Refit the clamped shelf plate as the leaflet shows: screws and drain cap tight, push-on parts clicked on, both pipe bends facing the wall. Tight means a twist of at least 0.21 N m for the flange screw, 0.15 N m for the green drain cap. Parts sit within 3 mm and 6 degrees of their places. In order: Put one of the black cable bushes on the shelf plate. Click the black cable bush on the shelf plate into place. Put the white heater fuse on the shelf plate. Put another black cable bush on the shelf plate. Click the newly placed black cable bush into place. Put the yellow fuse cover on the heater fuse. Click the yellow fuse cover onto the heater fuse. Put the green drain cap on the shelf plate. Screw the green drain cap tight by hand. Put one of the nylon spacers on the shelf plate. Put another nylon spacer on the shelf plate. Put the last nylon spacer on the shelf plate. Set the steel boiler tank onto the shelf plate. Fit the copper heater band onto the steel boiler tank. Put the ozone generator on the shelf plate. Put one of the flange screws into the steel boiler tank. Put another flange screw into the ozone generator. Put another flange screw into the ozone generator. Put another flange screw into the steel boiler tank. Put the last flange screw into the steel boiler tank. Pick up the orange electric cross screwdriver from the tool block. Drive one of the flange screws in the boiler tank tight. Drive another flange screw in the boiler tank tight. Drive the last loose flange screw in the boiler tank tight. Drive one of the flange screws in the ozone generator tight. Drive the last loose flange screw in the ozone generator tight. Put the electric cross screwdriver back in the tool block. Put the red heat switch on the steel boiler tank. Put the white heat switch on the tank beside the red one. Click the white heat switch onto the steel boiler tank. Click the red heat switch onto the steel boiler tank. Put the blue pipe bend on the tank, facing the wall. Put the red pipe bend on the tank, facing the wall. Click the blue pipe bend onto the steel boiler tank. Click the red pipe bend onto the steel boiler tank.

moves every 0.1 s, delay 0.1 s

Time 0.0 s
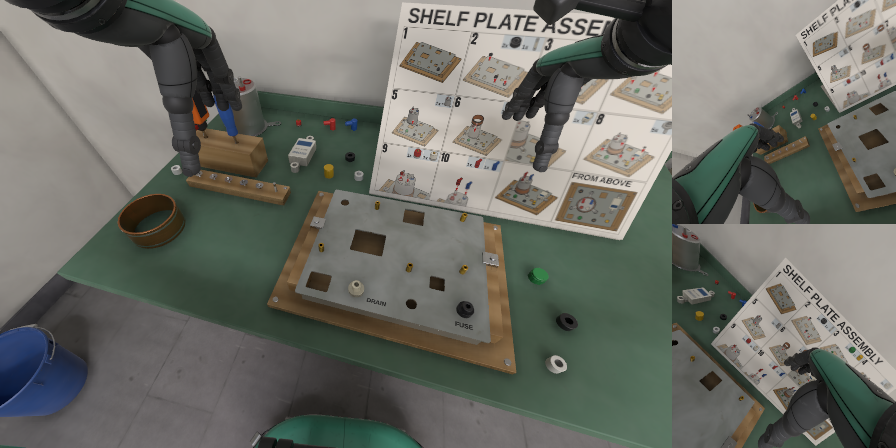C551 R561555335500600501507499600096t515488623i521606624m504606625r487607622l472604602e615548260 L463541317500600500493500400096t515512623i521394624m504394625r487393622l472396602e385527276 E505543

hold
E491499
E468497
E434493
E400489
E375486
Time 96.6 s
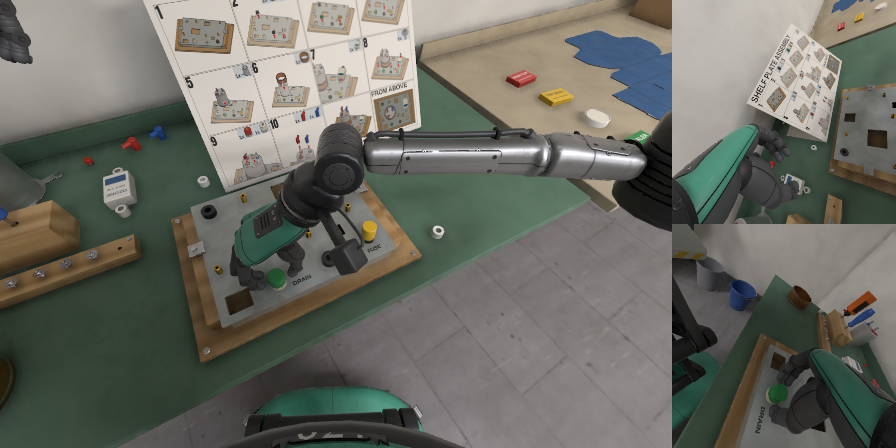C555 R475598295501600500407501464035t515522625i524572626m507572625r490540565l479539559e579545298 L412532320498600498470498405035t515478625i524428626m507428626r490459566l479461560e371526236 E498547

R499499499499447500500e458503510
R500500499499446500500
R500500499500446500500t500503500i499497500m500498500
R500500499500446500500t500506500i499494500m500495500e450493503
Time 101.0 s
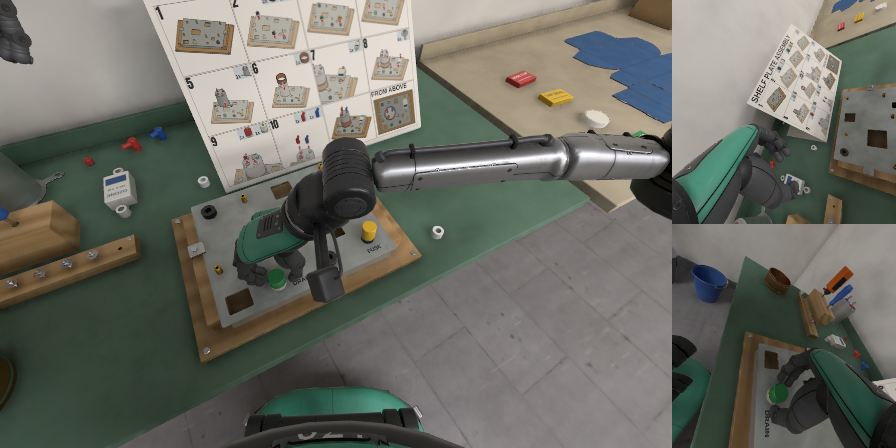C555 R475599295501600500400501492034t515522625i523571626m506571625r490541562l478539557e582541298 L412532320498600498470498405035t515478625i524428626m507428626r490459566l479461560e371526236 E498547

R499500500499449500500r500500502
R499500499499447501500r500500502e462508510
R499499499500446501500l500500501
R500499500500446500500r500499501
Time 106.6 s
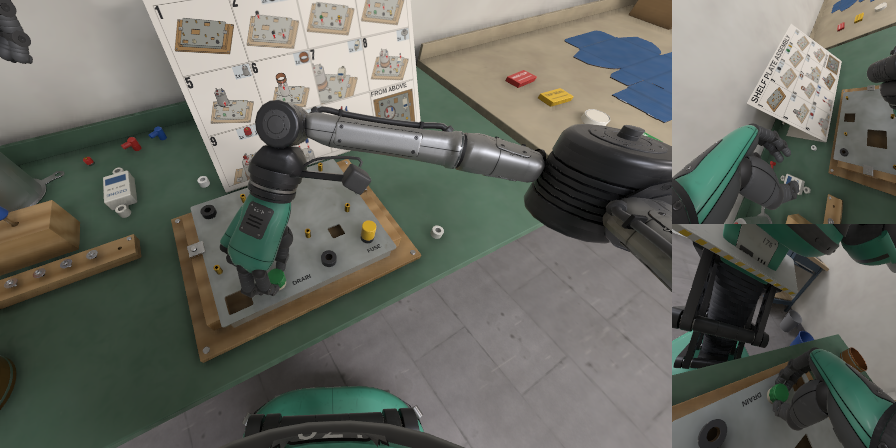C555 R475599295499600500456500410018t513530624i523563626m506562625r490541557l478541551e563551301 L412532320498600498470498405035t515478625i524428626m507428626r490459566l479461560e371526236 E498547

R499499502500509500500
R499499502500509500500
R499499502500510501500
R499499502501510501500
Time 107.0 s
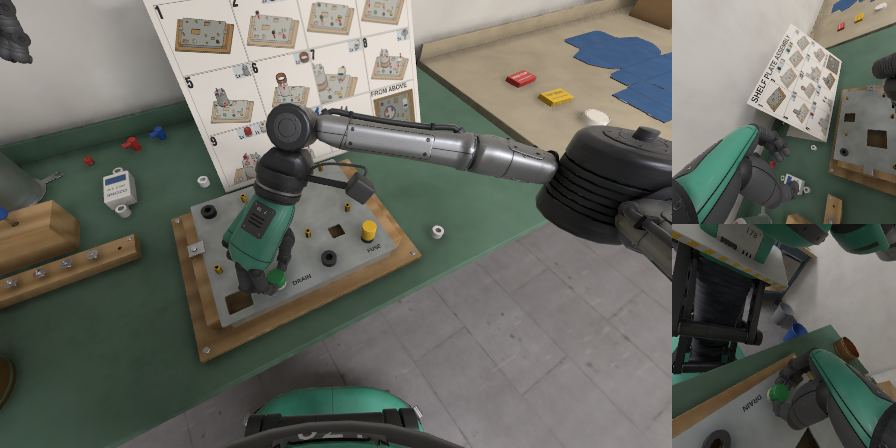C555 R475599295500600499445499417018t512530624i523563626m506562625r490542556l478542551e566551300 L412532320498600498470498405035t515478625i524428626m507428626r490459566l479461560e371526236 E498547

R499499502501509500500
R499499502500509500500t510532486m499483492r500501500
R499499502500510500500
R500500500500500500500
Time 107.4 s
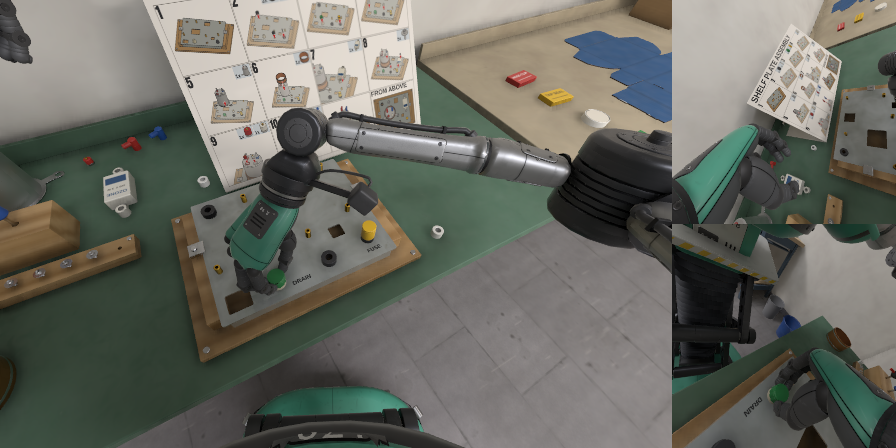C555 R475599295500600499435499424018t512530624i523562626m506563625r490542556l478542551e569552300 L412532320498600498470498405035t515478625i524428626m507428626r490459566l479461560e371526236 E498547

Rt512532486
hold
hold
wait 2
E508498
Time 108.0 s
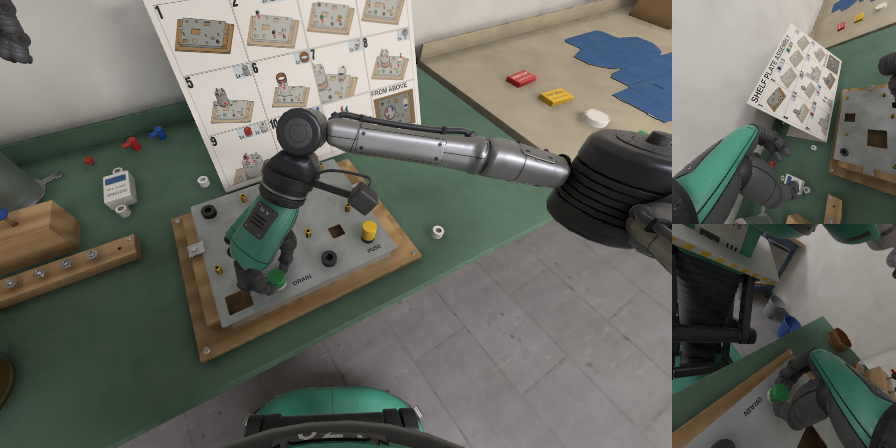C555 R475599295500600499437499422018t512530624i523562626m506562625r490543556l478542551e569552299 L412532320498600498470498405035t515478625i524428626m507428626r490459566l479461560e371526236 E498547

E530492
Rt512533486 E561484
E595476
E624469
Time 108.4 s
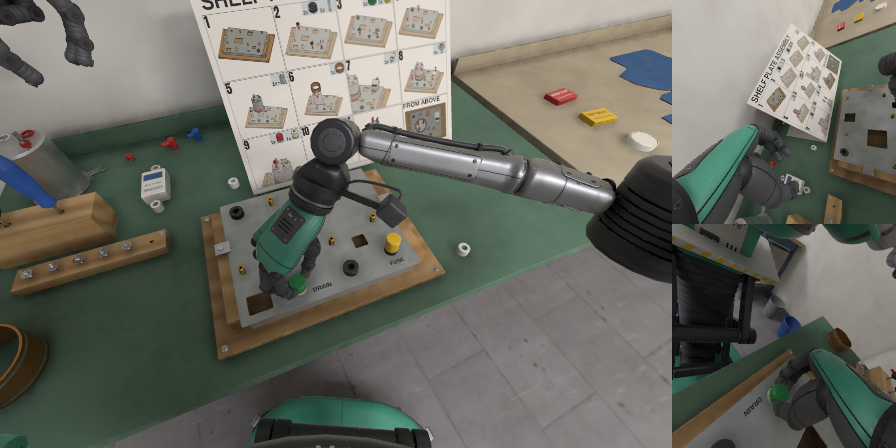C553 R485599297500600499426499432018t513530624i523562626m506562625r490543556l478542551e578553288 L426533331498600498457498410035t515478625i524428626m507428626r490459566l479461560e373527253 E506545

E644463
Rt513533486 E653461
E650462
E635466
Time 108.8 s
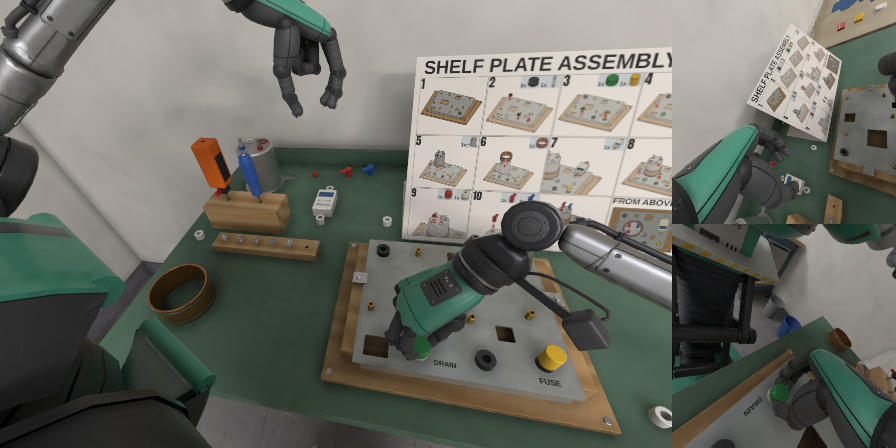C542 R525603291500600500401499485018t513530624i523562626m506562625r490543556l478542551e597556231 L495536352497600500414498450035t515478625i524428626m507428626r490459566l479461560e407530318 E541536

E610472
E576481
hold
Rt514533486i497479492
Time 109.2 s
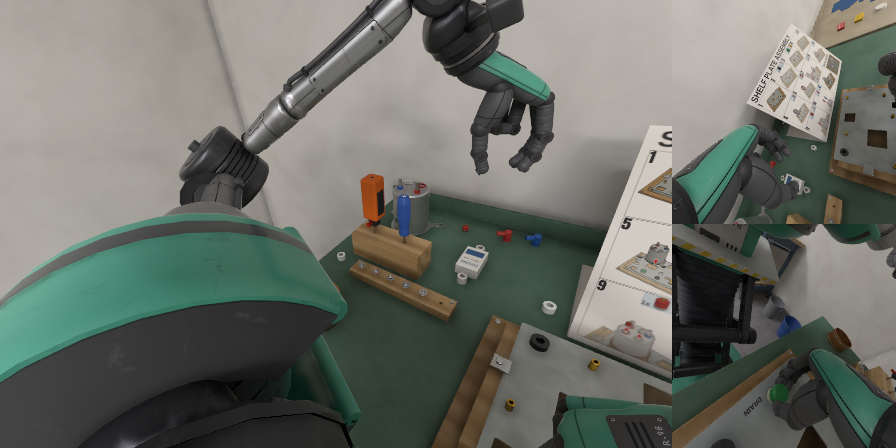C533 R549606272499600500405499531018t513530624i523562626m506562625r490543556l478542551e587560186 L550540340498600501400498493035t515478625i524428626m507428626r490459566l479461560e456534348 E567529

hold
hold
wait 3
E495500
E480502
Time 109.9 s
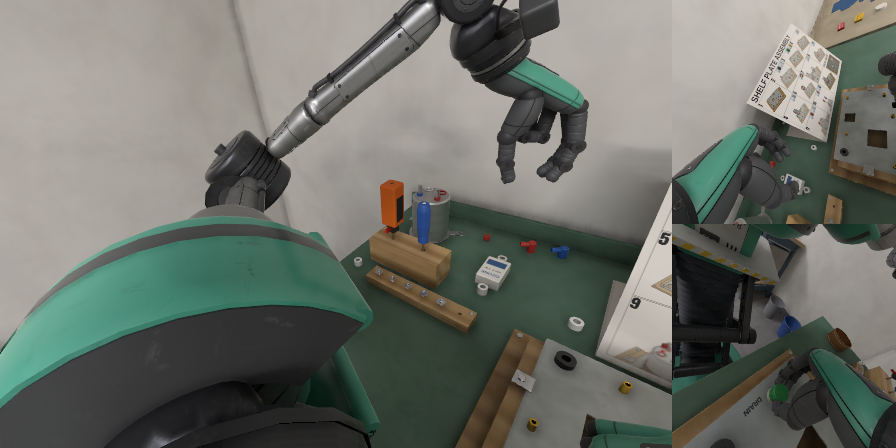C532 R551607270499600500406499534018t513529624i524562626m506562625r490543556l478542551e586560183 L554540338498600501400498497035t515478625i524428626m507428626r490459566l479461560e460534349 E569529

Rt515533485m499483491 E454506
E424510
E394514
E369517
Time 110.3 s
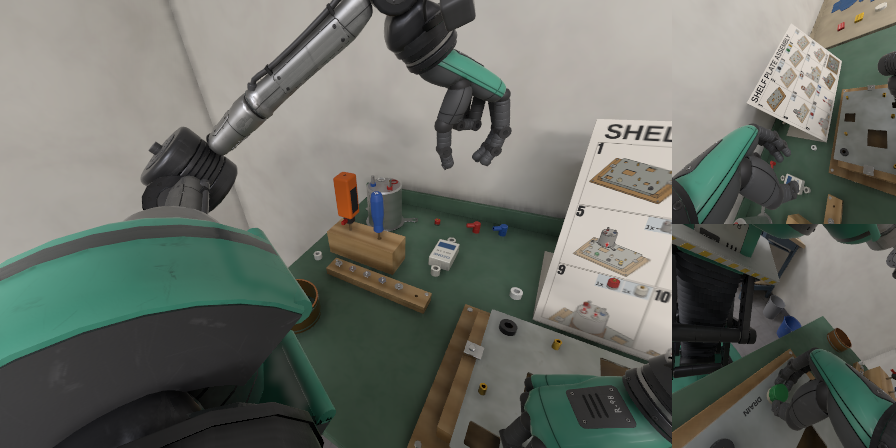C535 R541606280499600500401499514018t514529624i524562626m506562625r490543556l478542551e593559202 L530539347497600500403498476035t515478625i524428626m507428626r490459566l479461560e436533339 E557530

E349520
E337522
E332522
E334522
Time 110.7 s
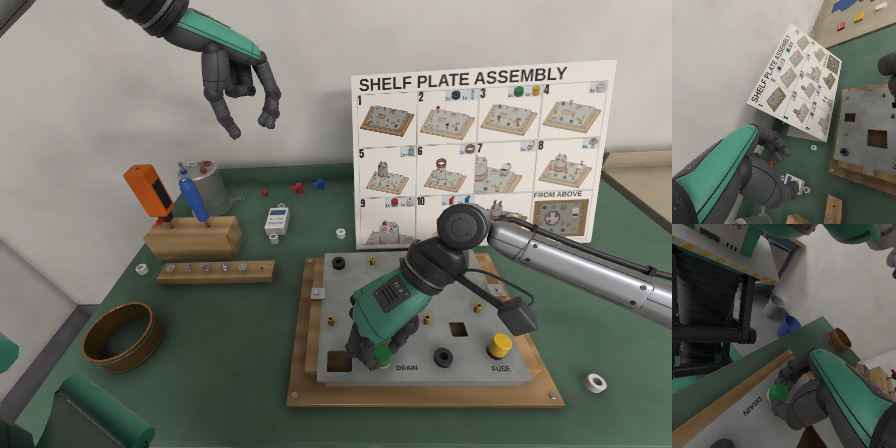C543 R502603296500600500412500453018t515529624i524562626m506562625r490543556l478542551e590556264 L453536344498600499436498423035t515478625i524428626m507428626r490459566l479461560e383530282 E521535

E344520
E362518
E386515
E415512
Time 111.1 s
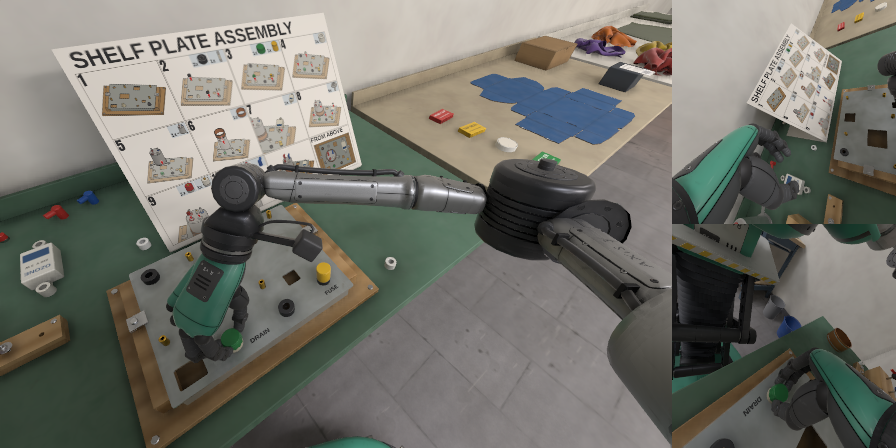C548 R460601286500600499458500409018t515529624i524562626m506562625r490543556l478542551e549554313 L392535294499600498495498400035t515478625i524428626m507428626r490459566l479461560e374529202 E483540

E447507
hold
hold
hold
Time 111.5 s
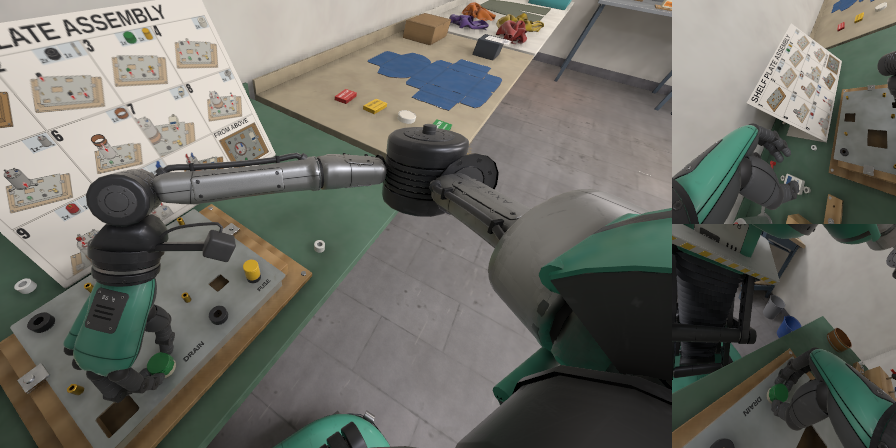C549 R448601276500600499481500402018t515529624i524562626m506562625r490543556l478542551e528554323 L380534268499600497519498402035t515478625i524428626m507428626r490459566l479461560e383528174 E470542

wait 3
Rt513529489i497482493m499486494
Rt506513497i499492498m500494498
Rt500499500i500501500m501500500
Rm500501500
Rt501499500i499502500m500501500
Rt501498500i499502500m500502500
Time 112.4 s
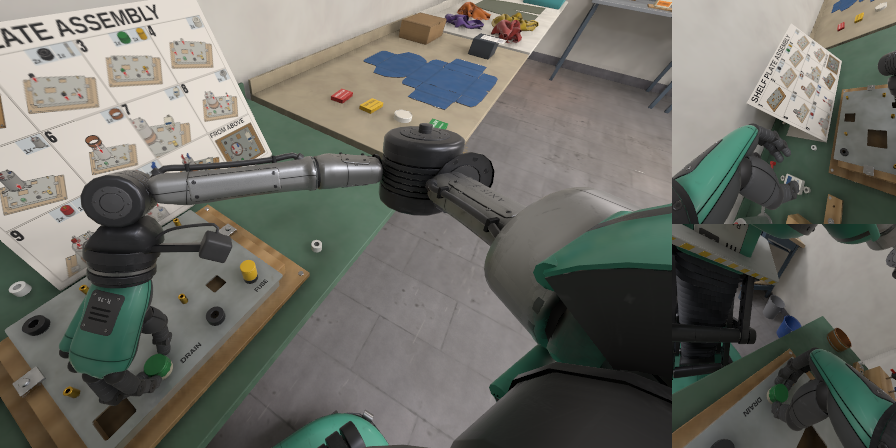C549 R448601275500600500481500402022t513527624i524564626m506564626r490543556l478542551e528554323 L380534267499600497519498402035t515478625i524428626m507428626r490459566l479461560e384528173 E469542

Rt502496500i499505500m500504500
Rt502491499i500510499m500511499r500498503l500499501
Rt501494500i500508499m500509500r500498506l500498503
Rt500497500i500504499m500504500r500499504l501498506
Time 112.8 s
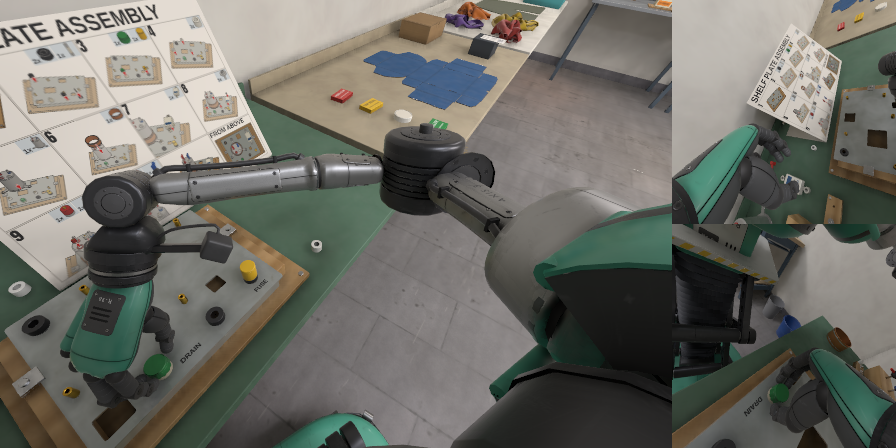C549 R448601275500600499481500402032t515523624i523570626m506569625r490542557l478542551e528554323 L380534267499600497519498402035t515478625i524428626m507428626r490459566l479461560e384528173 E469542

R500499500t500501500i500499500m500499500r500500503l501499503
R500491501t500502500r500500502l501498503
R502481503500501500500r500500502l501499503
R510475513500506500500r500500502
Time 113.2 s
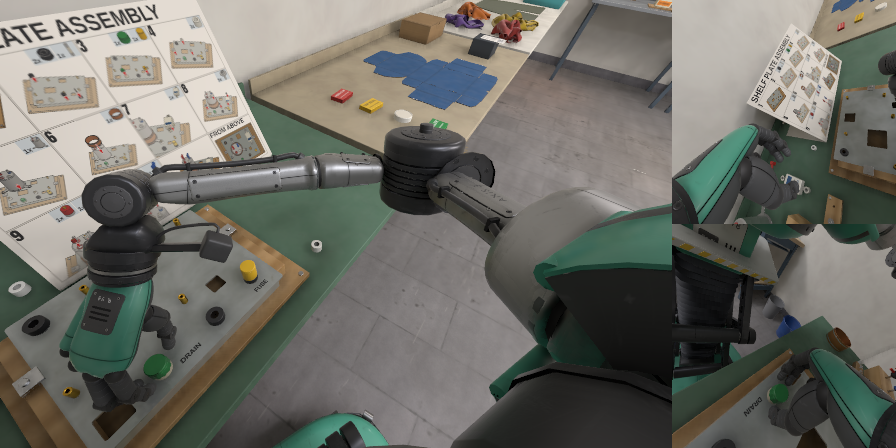C549 R448600275500600499481499402037t515520624i524573625m506573625r490541562l479539556e528554323 L380534267499600497519498402035t515478625i524428626m507428626r490459566l479461560e384528173 E469542

R520475525500511500500r500500502l500500502
R528478534500514500500r500500502e544487510
R531481538500516500500r500500502l500500501e548486507
R532485539500516500500
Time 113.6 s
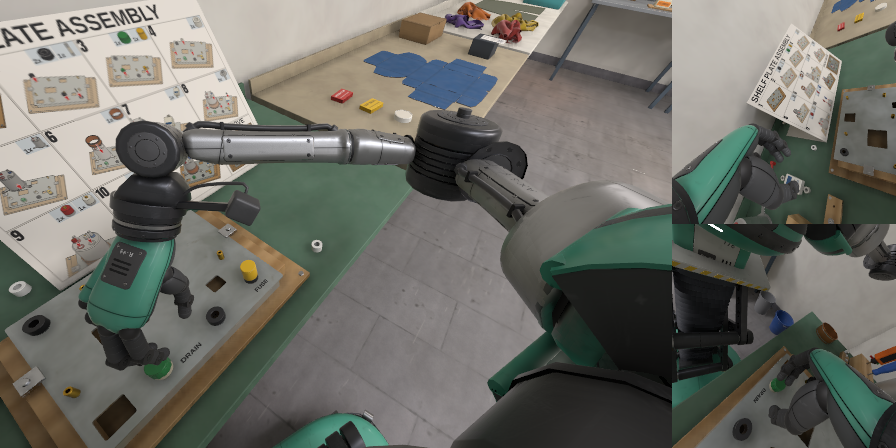C549 R455590285500600500467500405036t515521624i524572625m506573625r490541565l479539559e540549327 L380534267500600497519498402035t515478625i524428626m507428626r490459566l479461560e384528173 E469542

R533490540500516499500
R534496540500516499500
R534499541500516500500
R533501542500516500500
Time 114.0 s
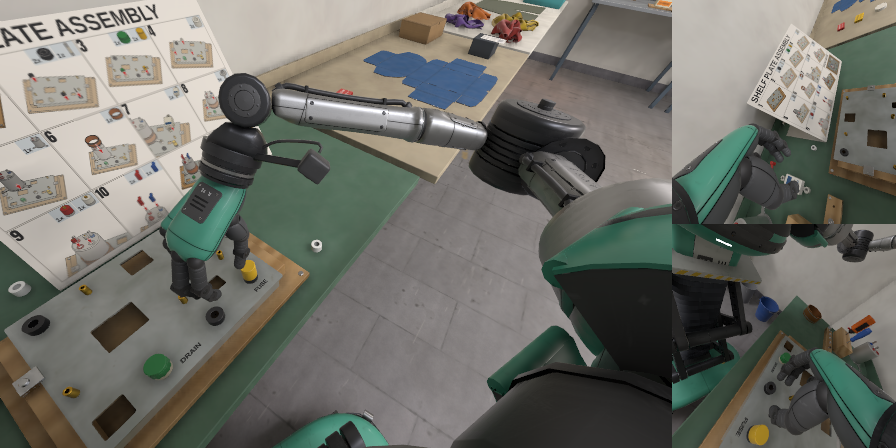C549 R468585302500600500446500416036t515521624i524572625m506573625r490541566l479539559e561546327 L380534267500600497519498402035t515478625i524428626m507428626r490459566l479461560e384528173 E469542

R533504541500517499500e540491487
R533510540500517499500
R531516538500517500500
R529525535501516500500
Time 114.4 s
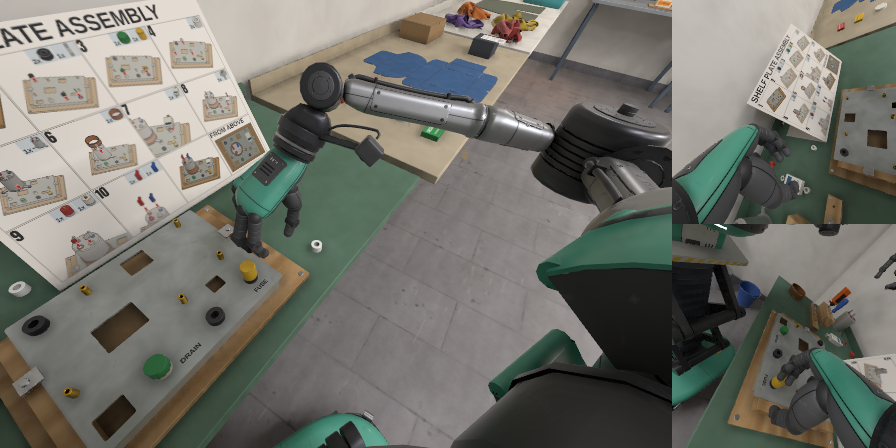C549 R482587319500600500427500432036t515521624i524572625m506573625r490541566l479539559e578543321 L380534267499600497519498402035t515478625i524428626m507428626r490459566l479461560e383528173 E469542

R527531533501516500500
R523532528500515499500
R519530522500513499500
R512525514501508500500
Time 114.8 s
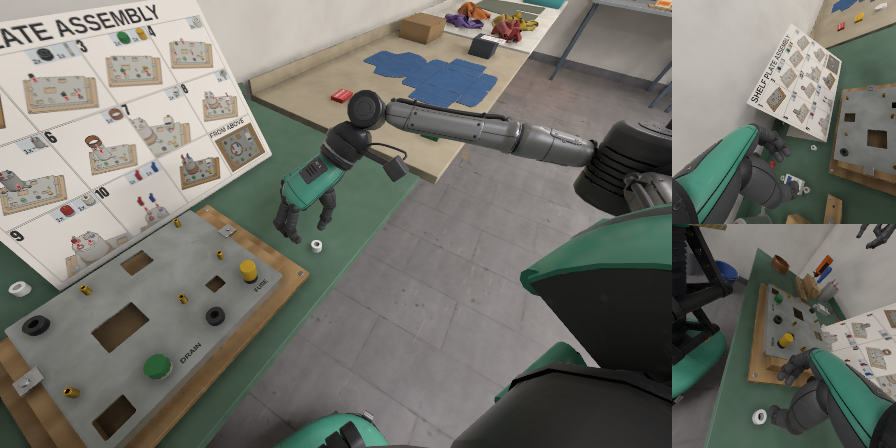C549 R493599333500600500413500451036t515521624i524572625m506573625r490541566l479539559e588544315 L380534267499600497519498402035t515478625i524428626m507428626r490459566l479461560e383528173 E469542

R505519506
R501510501
hold
hold
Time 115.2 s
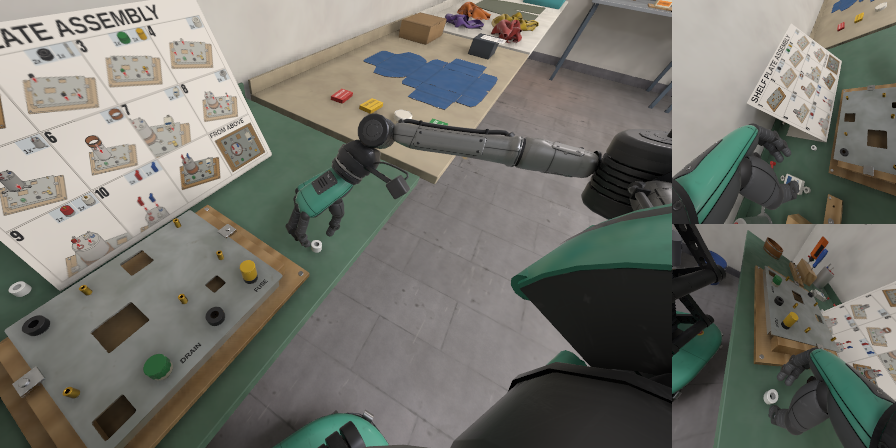C549 R496608337500600500410500457036t515521624i524572625m506573625r490541566l479539559e590545314 L380534267499600497519498402035t515478625i524428626m507428626r490459566l479461560e383528173 E469542

hold
hold
R499508500500499500500
R498515501
R498516500499499500500
